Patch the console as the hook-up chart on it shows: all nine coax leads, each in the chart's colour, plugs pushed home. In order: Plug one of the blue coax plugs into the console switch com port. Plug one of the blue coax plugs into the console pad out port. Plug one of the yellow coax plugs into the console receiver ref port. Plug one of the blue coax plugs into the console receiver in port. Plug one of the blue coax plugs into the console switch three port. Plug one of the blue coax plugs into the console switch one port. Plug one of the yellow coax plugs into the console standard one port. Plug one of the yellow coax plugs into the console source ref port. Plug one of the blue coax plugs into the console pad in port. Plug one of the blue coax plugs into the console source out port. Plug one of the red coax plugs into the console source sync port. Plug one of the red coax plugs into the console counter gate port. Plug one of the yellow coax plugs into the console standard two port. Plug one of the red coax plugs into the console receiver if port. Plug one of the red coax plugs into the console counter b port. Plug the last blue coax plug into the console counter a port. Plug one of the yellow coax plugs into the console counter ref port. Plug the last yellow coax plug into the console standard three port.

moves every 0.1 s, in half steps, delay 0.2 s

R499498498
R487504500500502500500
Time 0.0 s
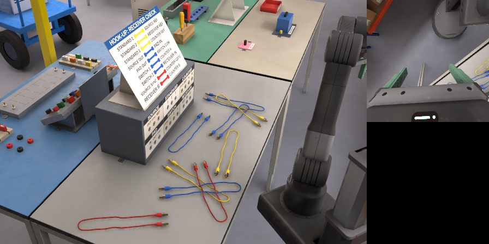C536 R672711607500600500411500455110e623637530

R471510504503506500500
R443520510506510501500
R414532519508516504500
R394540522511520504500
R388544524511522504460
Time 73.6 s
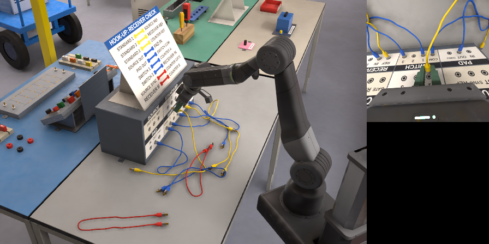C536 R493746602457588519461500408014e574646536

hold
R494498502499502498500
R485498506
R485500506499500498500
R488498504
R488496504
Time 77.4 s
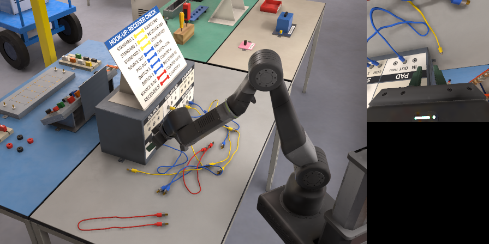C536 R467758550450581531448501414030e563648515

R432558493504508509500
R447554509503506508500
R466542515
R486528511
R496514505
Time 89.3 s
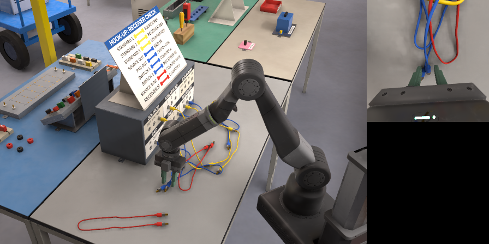C536 R486782525494599485591499458032e551656514

hold
hold
hold
R502496499
R503482500
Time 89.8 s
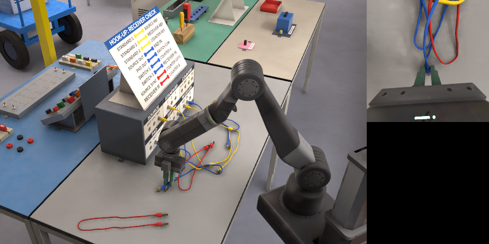C536 R486782525494599485591499458013e550656514

R502462503500504503500
R501432512497514502500
R500406520494528502500
R501394534492546506500
R499400546490560510500
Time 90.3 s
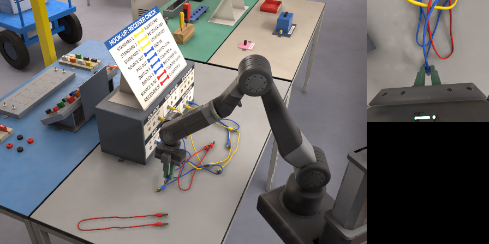C536 R486771527491598484587500451013e556652515

R497418552487568512500
R496438555488572514500
R497458557492574516500
R499470556495574516500
R499480556498572517500
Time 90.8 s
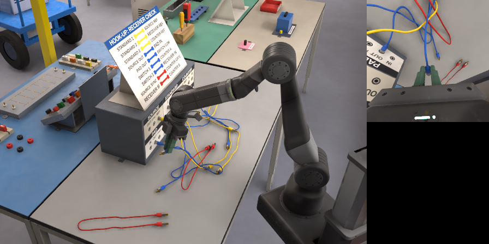C536 R485748542468594487537500407013e576642518

R499488556499570516500
R494508552502566516500
R490532550504560515500
R483566540503544510500
R476590531502528506500
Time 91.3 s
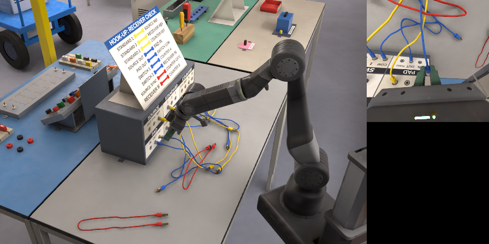C536 R484748555455589510479500402013e579641518

R476592521502514503500
R481574512
R492550506501502502500
R495530504
R498514501
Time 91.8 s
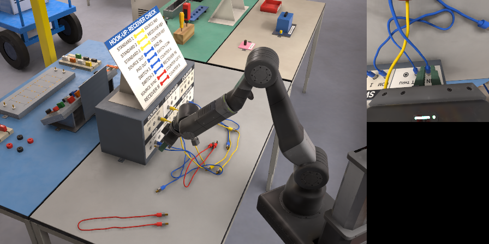C536 R478768562454586520461500408013e562649522

hold
hold
hold
hold
hold
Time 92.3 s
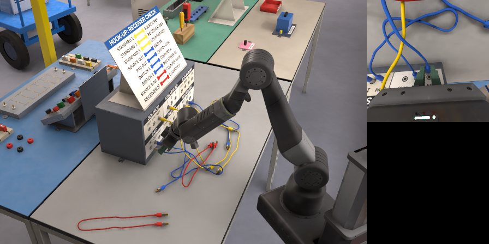C536 R477771562454586520460500408013e558651523

hold
hold
hold
hold
hold
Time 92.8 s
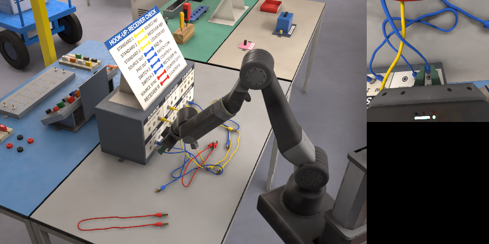C536 R477771562454586520460500408013e558651523

hold
R495498504499500498500
R489496506498500497500
R486498505
R489498506
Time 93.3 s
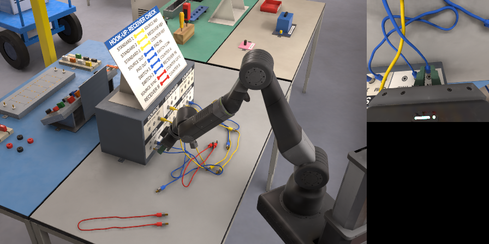C536 R476771563454587520460500408013e558652523

R489498506
R486496508
R483498508
R482498509
R483498508
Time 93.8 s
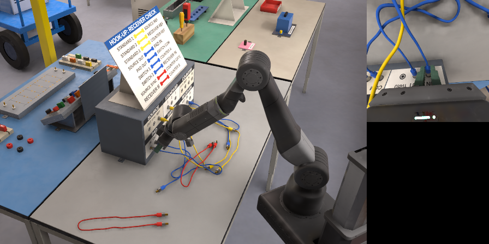C536 R473771564456588519460500408013e556653524

hold
R495498504
R503498500
R504498499
hold
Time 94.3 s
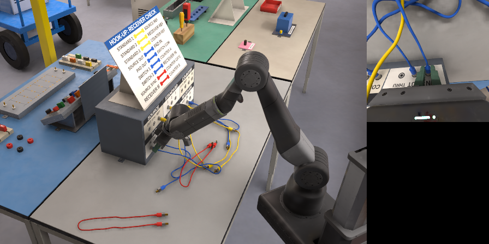C536 R471771565455587519460500408013e555654524

hold
hold
hold
hold
R504498499500500500517
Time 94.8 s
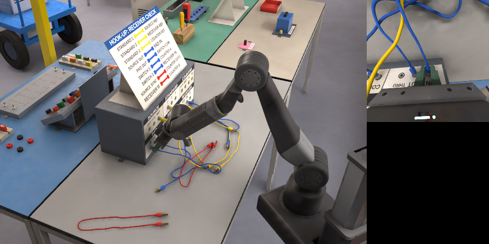C536 R471771565455587519460500408013e555654524

hold
hold
hold
hold
hold
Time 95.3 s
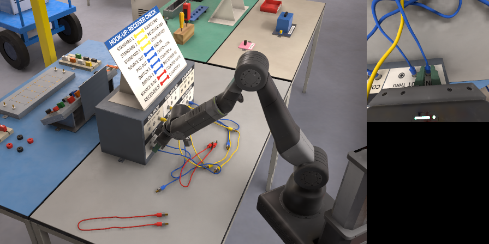C536 R471771565455587519460500408022e555654524

R502496499
R502482499
R506460498
R511430494500498500500
R512404489500496500500
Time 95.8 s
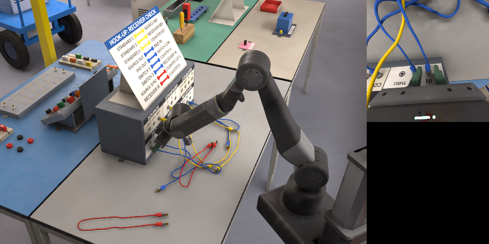C536 R472769565455587519460500408030e556653524

R514390479500488500500
R518396467500478500500
R517436450500462500500
R515484434499448498500
R513520430500444497500
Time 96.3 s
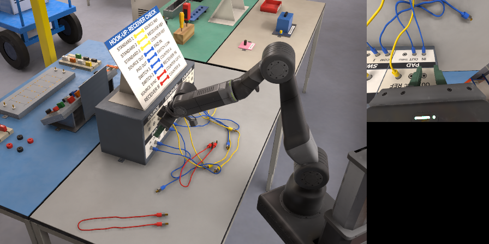C536 R476743557452587511477500403030e575642518

R513542430500442497500
R513552428499442498500
R515552426499440498500
R517546425500440500500
R515538426500440500500
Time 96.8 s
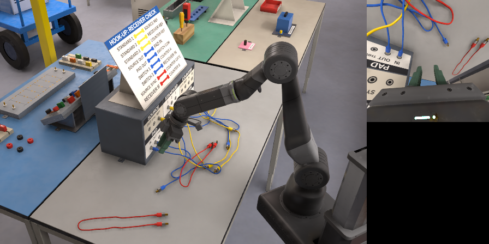C536 R479753537455588485531500405030e573643518

R513534438499448498500
R511534454499462498500
R508530474500478500500
R504524489500490500500
R503512498
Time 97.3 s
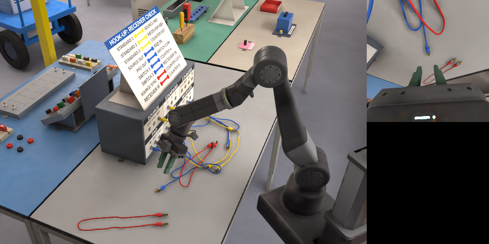C536 R481762523465588469566500425030e567646517

hold
hold
hold
R496516498500498500500
R489536496500496500500
R490560497500496500500
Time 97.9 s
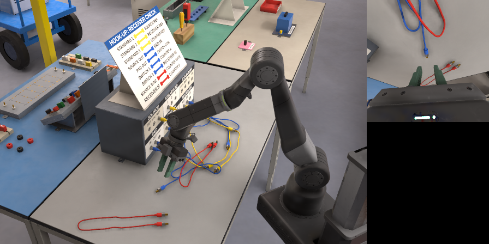C536 R481765522466588468568500427030e564647517

R497570500
R503562500
R503544500
R502526499
R502514499500500500470
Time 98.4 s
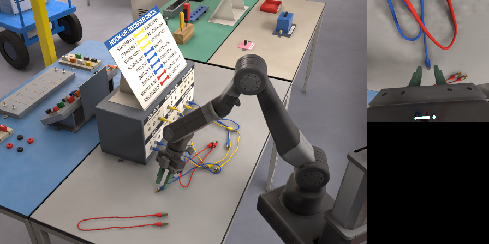C536 R479782521466588467570500428030e552655520

hold
R503500500
hold
hold
hold
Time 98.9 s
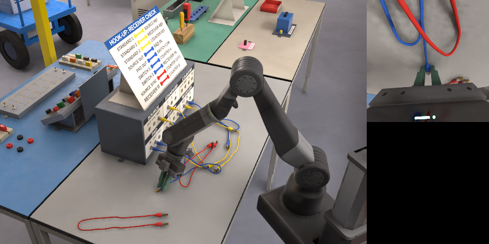C536 R479784521467588467570500428014e550656520

R503496500
R503482500
R502462503500502500500
R502434513500512500500
R504412529500526500500
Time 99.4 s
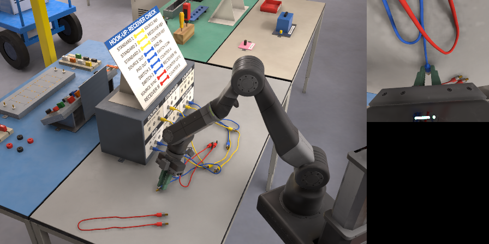C536 R480782522467588467569500428014e551655520

R507410552501546502500
R507422570501560502500
R508430571500564500500
R508430571500564500500
R508434571500564500500
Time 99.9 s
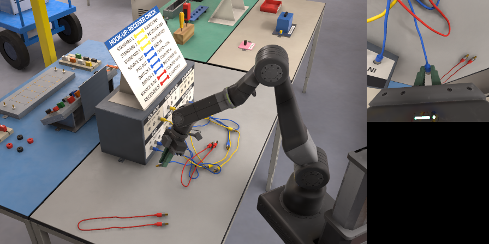C536 R481760534456588482537500407014e568646518

R508440571502564499500
R504450569502560499500
R500464567501556502500
R485488561501544502500
R471506549500532500500
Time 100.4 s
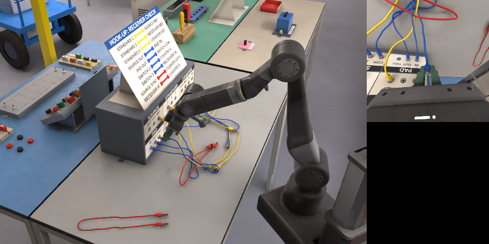C536 R482744553454588509480500402014e579641517

R471512532500518500500
R482510516
R492504506
hold
hold
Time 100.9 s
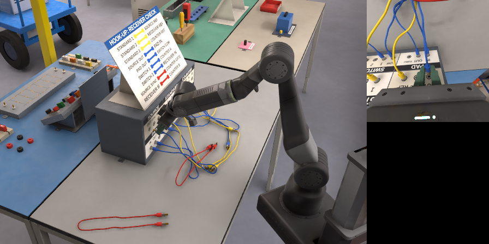C536 R476746563457588518460500408014e572644520

hold
hold
hold
hold
hold
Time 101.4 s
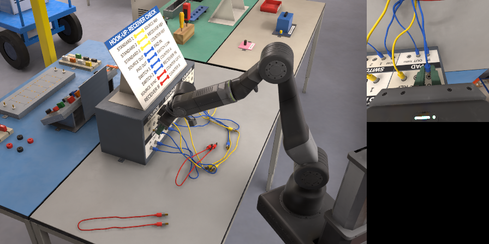C536 R476746563457588518461500408014e572644520

R495498504
R488498507500500497500
R486498505
R488498504
R488498507
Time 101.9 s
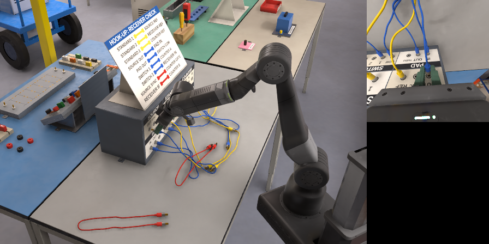C536 R474746564458589518461500408014e570645520

R486498508
R483498508
R482498509
R483500508
R485500506501500504500
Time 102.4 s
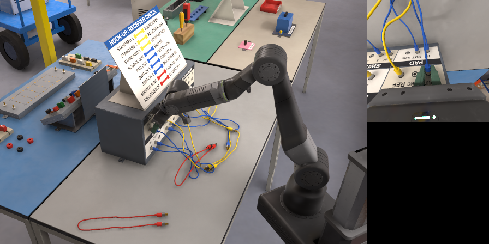C536 R471746565459589518461500408014e567646521

R497500502
R503498500
R504498499
hold
hold
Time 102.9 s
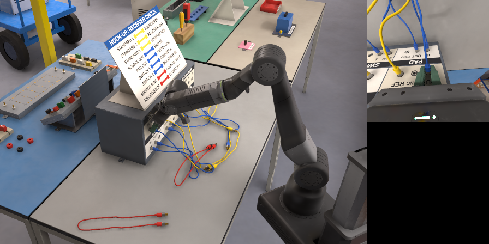C536 R470746566458589518461500408014e566646521

R503498500500500500516
hold
hold
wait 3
R508492497
R514478495500498500500
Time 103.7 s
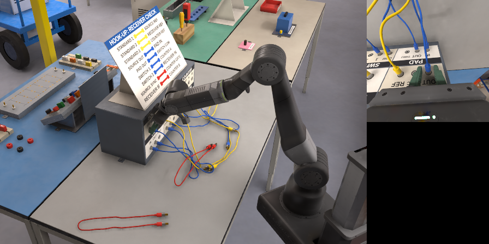C536 R470746566458589518461500408030e567646521

R535468494498490497500
R567468493496478491500
R591482495496466485500
R599508496497456482500
R603532498497452480492
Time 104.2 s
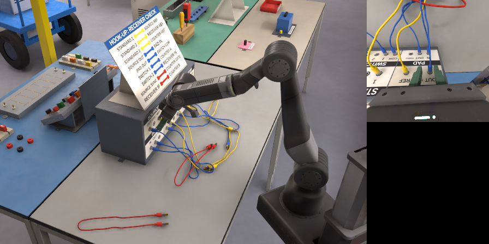C536 R480740564460591512472500404030e574643521

R604544499498452477500
R604550499500452477500
R604554499503450478500
R606558498504452479500
R603560498506454478500
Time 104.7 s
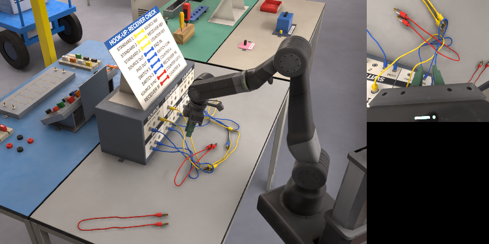C536 R510752564479598496521501402022e584640523

R599564499507454480500
R594566499510456483500
R580564500509462486500
R560560500507472490500
R537550500505484494500
